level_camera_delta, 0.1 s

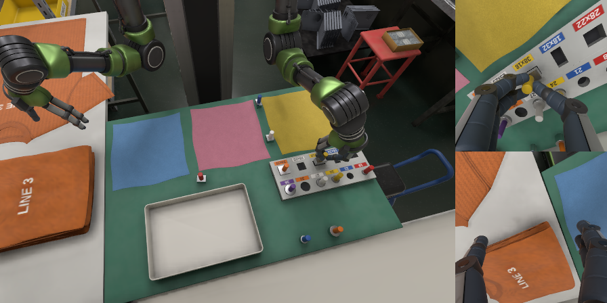R -503 559 395, 0 100 0, 99 0 -12, 126, tips 0 -75 146, 12 74 147, -12 74 147. L 310 633 313, -6 99 8, 89 9 -44, 2, tips 0 9 145, 12 -11 147, -12 -9 146. Base. Camera 707, 0 89 46, 100 0 0

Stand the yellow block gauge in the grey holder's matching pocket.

R500500500500500500500 L500503499500500500498t500488494i500514494m500509496 B500500500
